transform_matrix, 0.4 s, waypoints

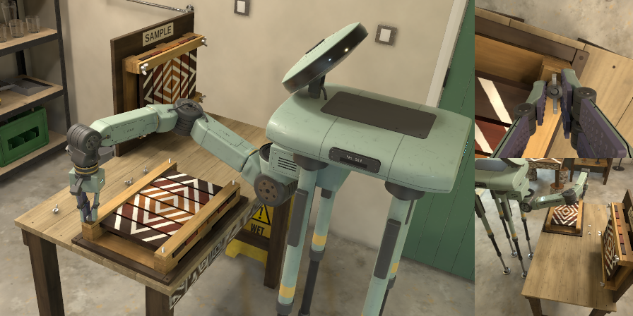R 667 327 99, 0 1 -100, 96 30 0, 14. Base. Camera -216 1241 1006, 37 -79 -49, -88 -46 7
matrix: -0.297 0.955 0.002 0.667 0.955 0.297 0.007 0.327 0.006 0.004 -1.000 0.099; gripper: 0.014
base: 0.000 0.000 0.000

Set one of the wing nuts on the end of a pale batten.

matrix: -0.044 0.999 0.004 0.666 0.999 0.044 0.007 0.326 0.007 0.004 -1.000 0.097; gripper: 0.007
